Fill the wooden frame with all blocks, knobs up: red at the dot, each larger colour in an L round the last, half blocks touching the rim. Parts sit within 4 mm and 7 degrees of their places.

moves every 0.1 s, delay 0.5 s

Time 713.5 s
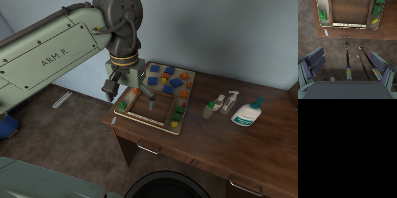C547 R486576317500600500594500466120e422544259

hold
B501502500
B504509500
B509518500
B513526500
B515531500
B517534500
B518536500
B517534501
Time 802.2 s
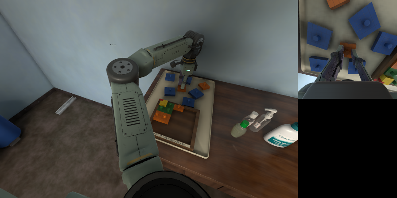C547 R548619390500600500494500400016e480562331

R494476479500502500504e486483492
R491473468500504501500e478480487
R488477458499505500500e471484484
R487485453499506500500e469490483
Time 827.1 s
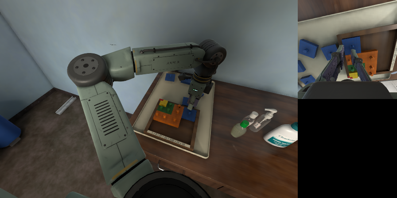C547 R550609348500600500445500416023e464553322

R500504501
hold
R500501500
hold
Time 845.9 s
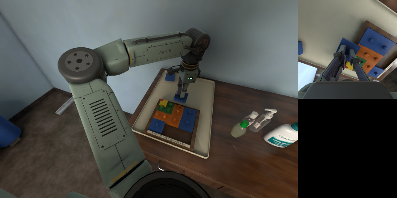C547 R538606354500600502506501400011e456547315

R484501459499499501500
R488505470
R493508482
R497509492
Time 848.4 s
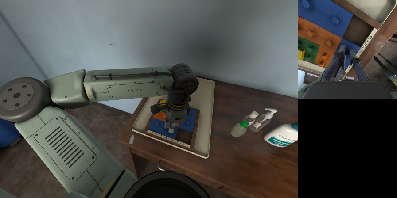C547 R522616318500600500507500400011e435554297

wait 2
R500496500
R500489500
R500485505
R501486511
R503491522500499500506
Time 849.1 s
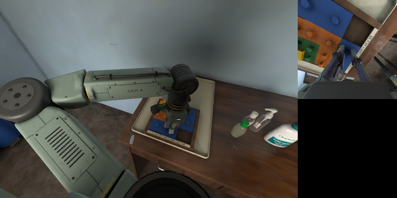C547 R522616318500600500507500400017e435555297

R505496537500498500500e511498514
R506499547500498500500e514499518
R506500551500498500500e516501520
R506500553501498500500e519503522
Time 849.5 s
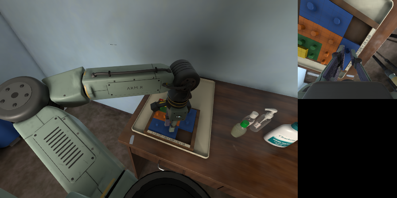C547 R522611320500600500507500400017e435553297

R507501554501498500500e521503522
R507501554501498500500e523503522
R507500554501498500500e525504522
R507500552501498500500e526504521
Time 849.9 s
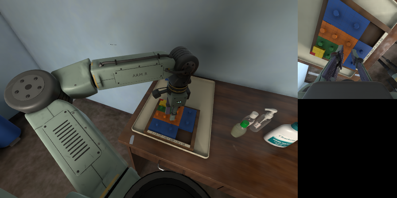C547 R525609336500600499510499401023e442553305

R506500553e528505521
R507500554501498500500e532503521
R507501554
R507500554502498500500
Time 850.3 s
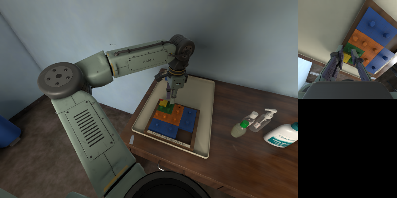C547 R528610360500600499513499401023e452555315

R507500554502498500500
R507500551502498500500e546504517
R506501549e552504515
R505502539502499501500e548505511
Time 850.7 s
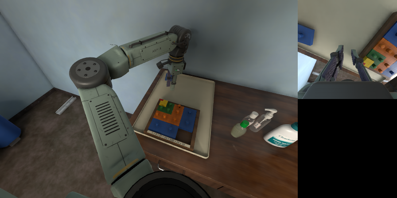C547 R531609383500600498516498401023e467557325

R504506527501499501500
R502506515501499500500
R500506507
R500505502
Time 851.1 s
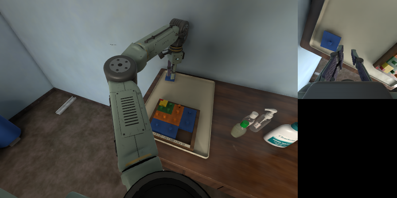C547 R534610406501600499519499402023e488560332

hold
hold
hold
R500507501
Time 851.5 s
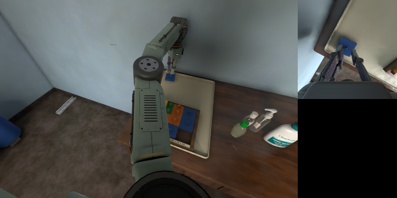C547 R535612416500600499520499402023e500562334

R500514501
R500515500
R500511500501500500485
R500506500
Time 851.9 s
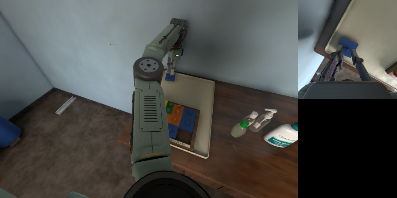C547 R535613416500600500520500402023e499563334

R500503500
R500501500
hold
hold
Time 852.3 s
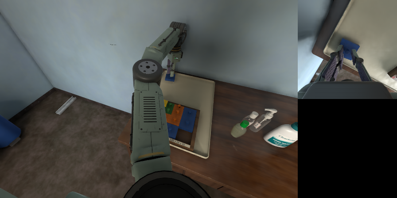C547 R535618416500600500520500402023e497565335

R500500500500500500496
R500500500500500500504
hold
hold
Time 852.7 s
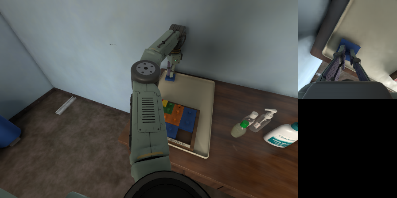C547 R535619417500600501520501402011e497566335

R500493496
R500484490
R500475477499501500500e475482493
R500472464499502500500
R501477454499502500500
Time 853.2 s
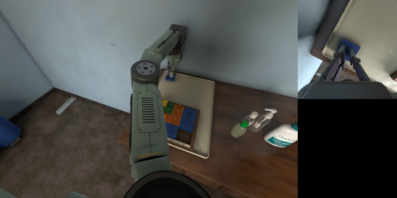C547 R535619416500600501520500402011e497566335

R501486449499502500500e457486483
R501494447499502500500
R501498446498502499500
R501500448498502499500e470495484
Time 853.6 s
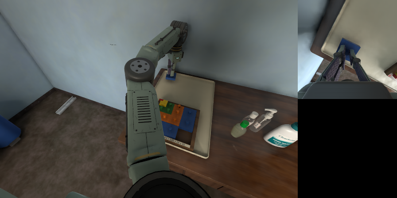C547 R535611409500600501519501402011e486559332

R501501447498502500500e473494484
R501500447499502500500e477495485
R501500447499502500500e479496485
R501500448499502500500e482496486
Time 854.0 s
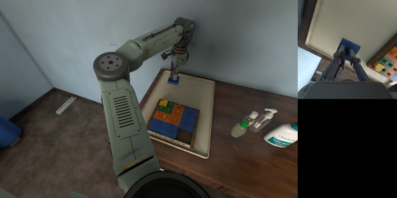C547 R536606387500600502516502401011e468555325

R501499448499502500500e483495486
R501500447498502500500e485495487
R502500447498502500500e487496488
R502500448499502499500e490497489
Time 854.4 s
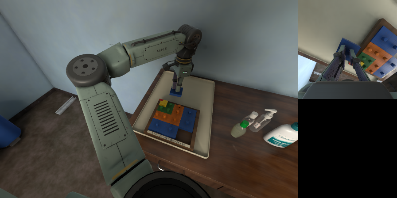C547 R536606364500600501513501401011e457552317

R501500448499502500500e490495489
R501500452499502500500e492494491
R502502458e496497495
R501506468499501500500e498500498
